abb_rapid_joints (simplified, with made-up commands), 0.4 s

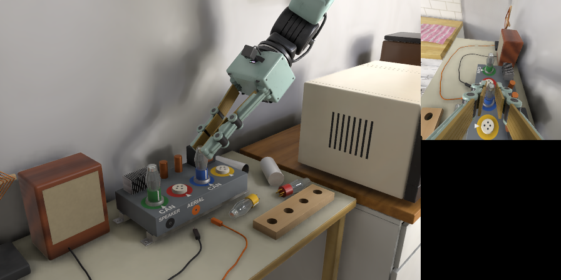R joints -8 55 94 77 51 -140, 886 375 143, 7 77 -63, 100 -9 1, 22. Torso joints 145. Base. Camera 319 905 469, 67 -64 -38, -69 -72 -1
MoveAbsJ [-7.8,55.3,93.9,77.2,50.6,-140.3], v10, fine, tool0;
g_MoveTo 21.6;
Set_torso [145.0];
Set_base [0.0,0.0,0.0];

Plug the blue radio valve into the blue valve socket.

MoveAbsJ [-7.7,55.4,93.8,77.3,51.1,-140.2], v10, fine, tool0;
g_MoveTo 35.3;
Set_base [0.0,0.2,0.0];
